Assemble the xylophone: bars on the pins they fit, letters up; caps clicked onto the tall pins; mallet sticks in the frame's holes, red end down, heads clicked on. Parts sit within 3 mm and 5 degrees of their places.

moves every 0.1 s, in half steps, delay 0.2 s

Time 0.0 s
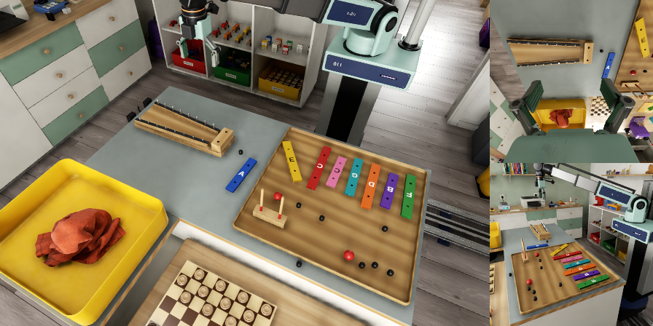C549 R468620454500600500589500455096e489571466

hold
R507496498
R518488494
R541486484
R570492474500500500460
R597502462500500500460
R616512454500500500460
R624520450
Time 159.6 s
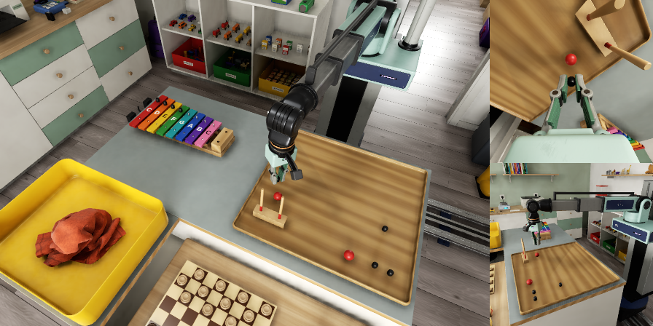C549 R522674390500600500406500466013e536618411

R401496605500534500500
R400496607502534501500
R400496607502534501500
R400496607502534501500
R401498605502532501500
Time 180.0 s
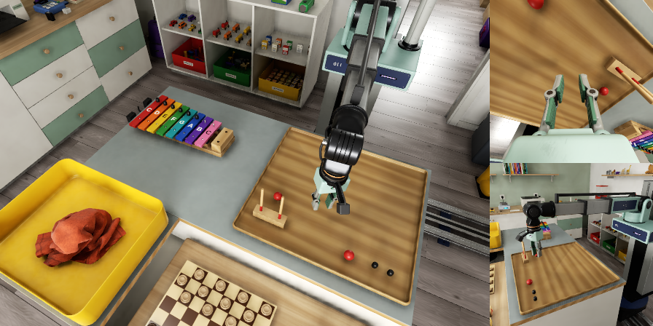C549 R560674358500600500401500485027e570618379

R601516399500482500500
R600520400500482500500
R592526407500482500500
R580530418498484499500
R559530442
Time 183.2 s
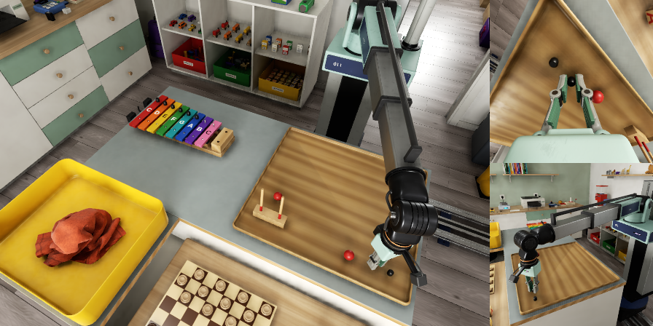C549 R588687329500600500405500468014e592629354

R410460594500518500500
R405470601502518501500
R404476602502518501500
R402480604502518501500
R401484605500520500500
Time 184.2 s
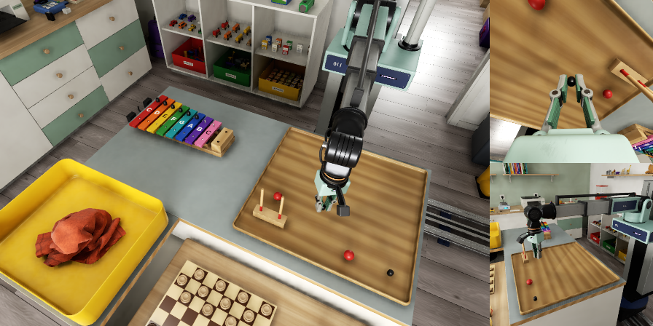C549 R553676366500600499400500491014e560619391

R401494605500518500500
R401494605500520500500
R401494605500520500500
R399494604502520501500
R401496602502520501500
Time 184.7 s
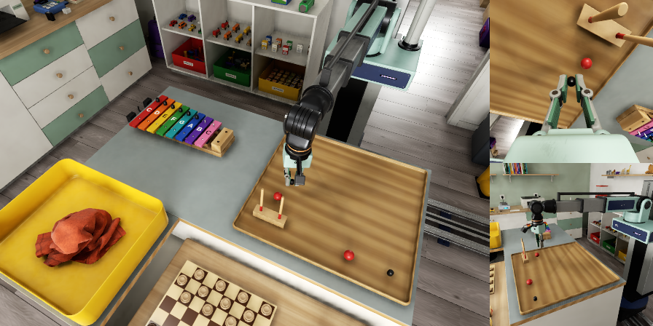C549 R531674389501600500400501506014e544618411

R401496602502520501500
R401496605500518500500
R401496605500518500500
R401498605500518500500
R401498605502520501500
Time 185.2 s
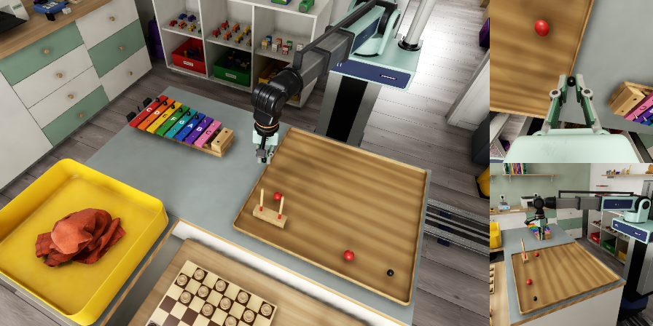C549 R511673410501600499402501519014e527617430

R401500605502520501500
R401500605502520501500
R399500604502520501500
R399502604502520501500
R399502604502518501500
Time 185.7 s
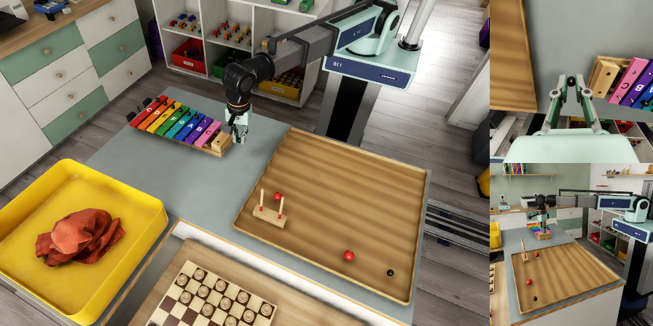C549 R494673429500600500405500531014e511617448

R402506604500518500500
R405508601500518500500
R410512594500518500500
R426516577502514501500
R444518558
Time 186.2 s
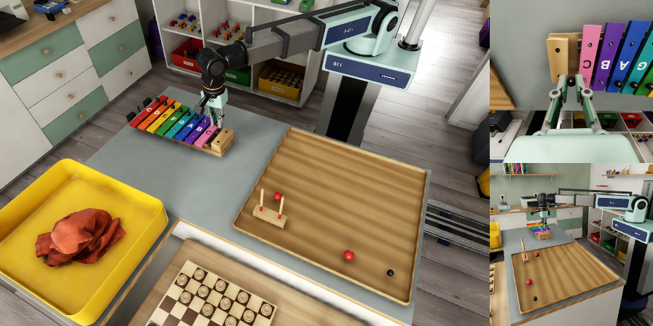C549 R474674450501600500410501543014e493618465

R467516535502504501500
R482512519
R494508508
hold
hold
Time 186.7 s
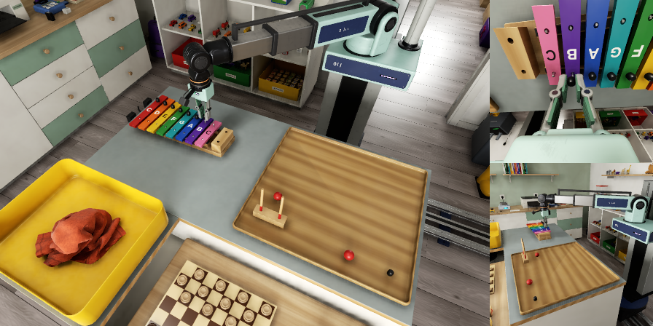C549 R465677460500600500412500548014e487621471

hold
R500504500
R500510500
R500516500
R500520500
R500522500
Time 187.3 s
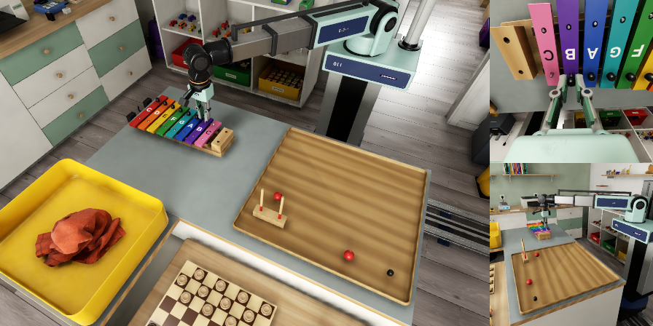C549 R465679460500600500412500548014e487622471

R500522500
R500522500
R500522500
R500516500
hold
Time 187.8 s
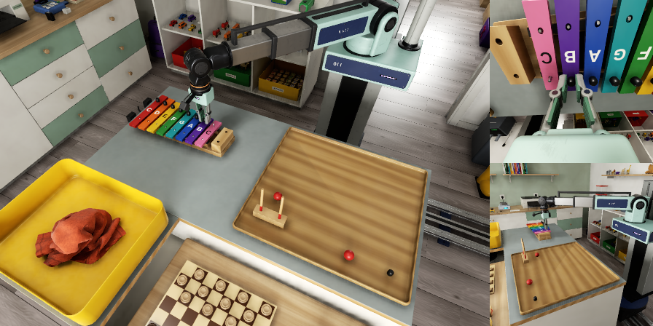C549 R465682460500600500412500548014e487625472

R498506499
R498498499
R498496499
hold
hold
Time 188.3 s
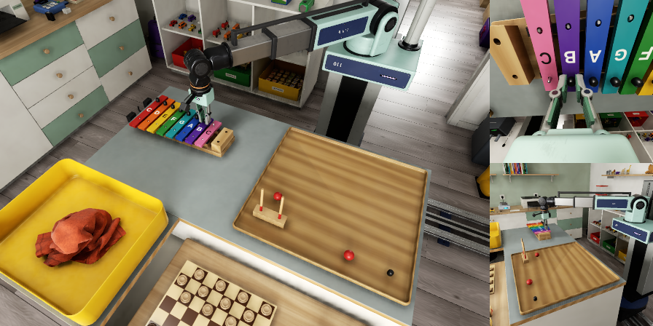C549 R465682460500600500412500548014e487625472

R500496500499500502510
hold
hold
hold
R500500500
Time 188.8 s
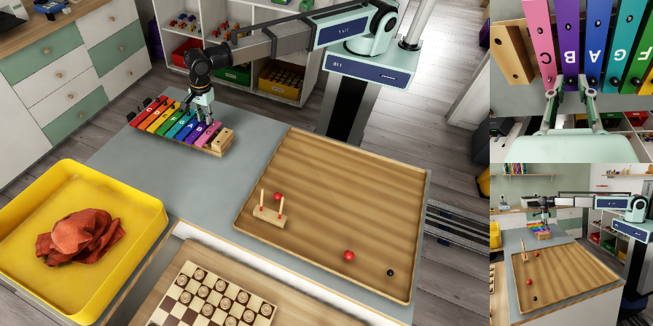C549 R465682460500600500412500548024e487625472

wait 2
R500486500
R504470495
R520456478500498500500
R543452455500496500500
R568460431500490500500
R587472413501486498503
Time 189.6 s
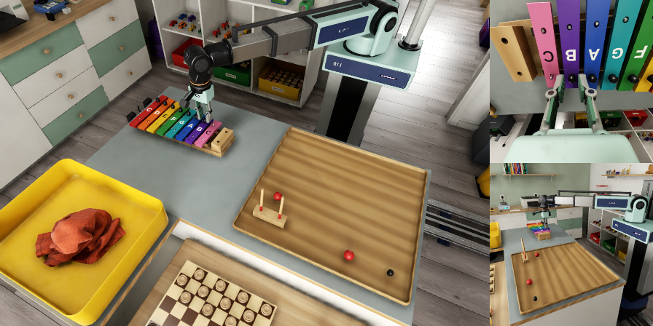C549 R466677458500600500412500547024e489620469

R596484402500484500503
R601490399500484500503
R602494397500484500500
R602494397500484500500
R602496397498484499500
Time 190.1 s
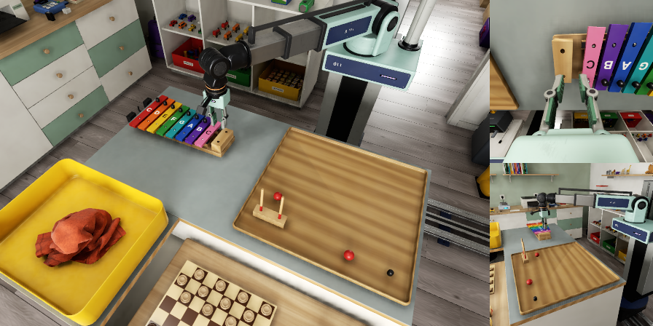C549 R486672439499600500407499538027e506617453

R602498397498482499500
R602500397498482499500
R603500396500482500500
R602500397500484500500
R602500397498484499500
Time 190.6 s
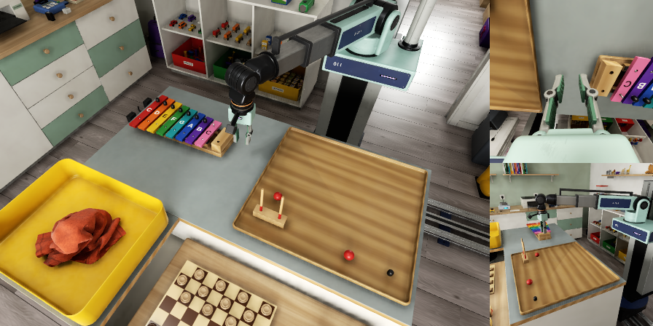C549 R506672418499600500404499526027e523616436

R602500397500484497500
R602502397500482497500
R602502397500482500500
R602502397500482500500
R601502396498484499500
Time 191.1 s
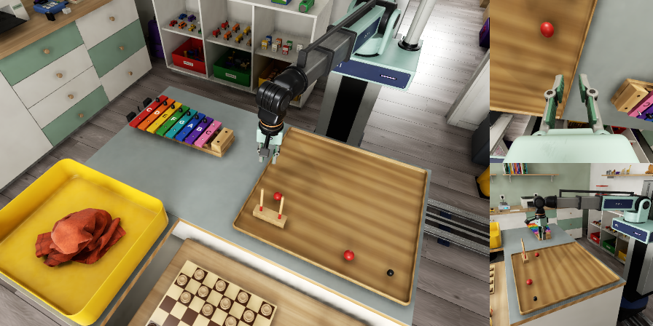C549 R524672399500600500401500516027e540616417

R601502396498484499500
R601502396498484499500
R603504396500484500500
R603504396500482500500
R602506397500482500500
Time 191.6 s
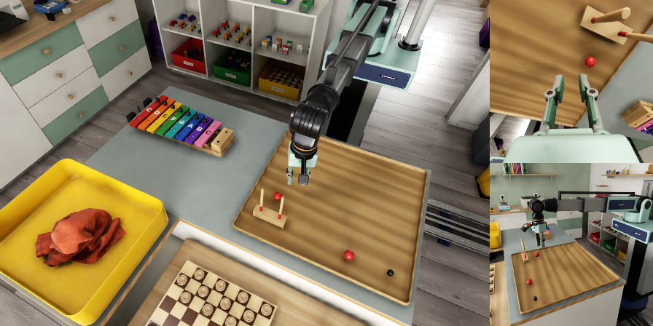C549 R546672376500600500400500504027e557617398

R602506397498482499500
R602506397498484499500
R602508397498484499500
R602508397498484499500
R602510397500482500500
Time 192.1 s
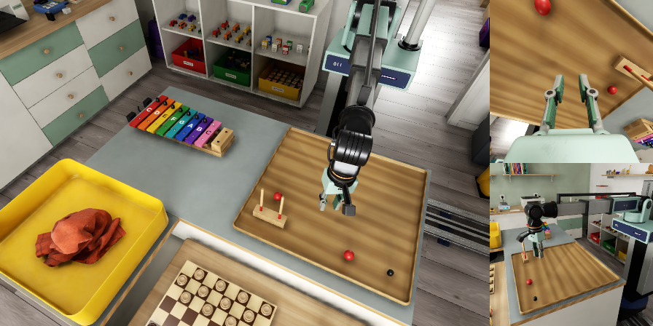C549 R566674355500600500400500492027e574618378

R602512397500482500500
R602518397500482500500
R598522399498484499500
R592526407498486499500
R580528418498488499500
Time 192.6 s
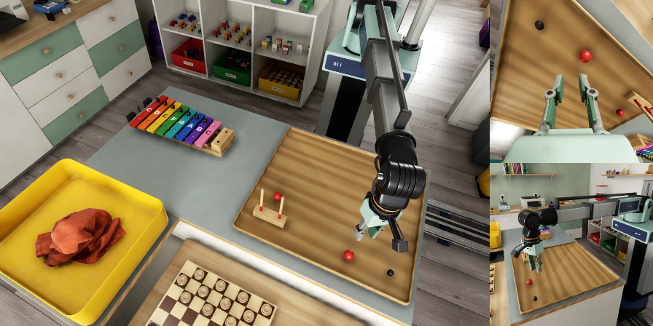C549 R586676334499600500402500480027e591620358

R559530442500490500500
R538528461
R518520481
hold
hold
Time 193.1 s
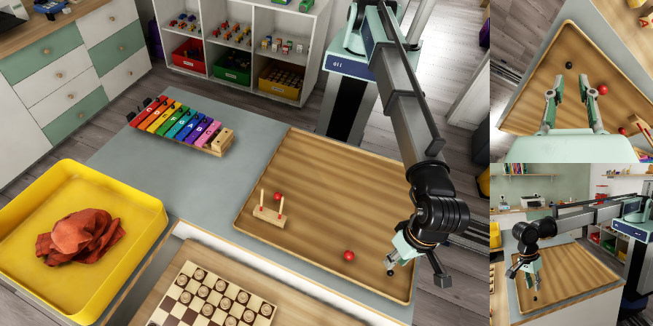C549 R598682322500600500404500473027e601625347

hold
hold
R502518501
R502536501
R502552501
R500556500
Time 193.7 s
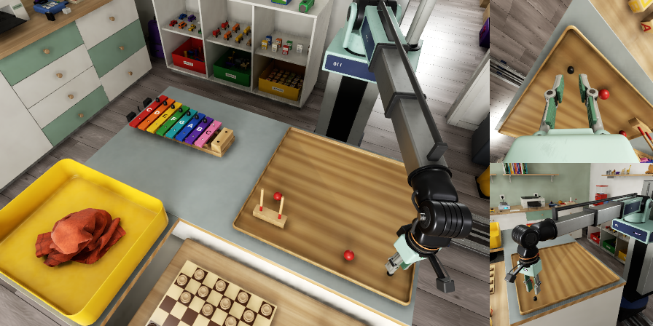C549 R598683322500600500404500473027e601627347

R500548500
R500536500
R500520500
hold
hold
